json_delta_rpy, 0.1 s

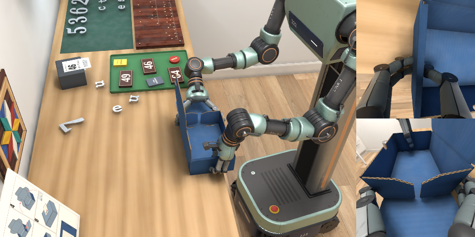R 508 6 853, 18 89 -41, 98 -20 0, 126, tips 0 -86 139, 12 91 135, -12 88 138. L 539 226 853, 23 -16 -96, -17 -98 12, 5, tips 0 11 142, 12 -11 143, -12 -11 144. Base. Camera 937 1055 1957, -22 -69 -69, -95 31 0

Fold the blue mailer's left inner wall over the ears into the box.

{"left": {"position": {"x": -0.7, "y": -0.2, "z": -1.0}, "rotation": {"roll": 5.1, "pitch": -0.9, "yaw": 0.2}, "grip": 0.00}}
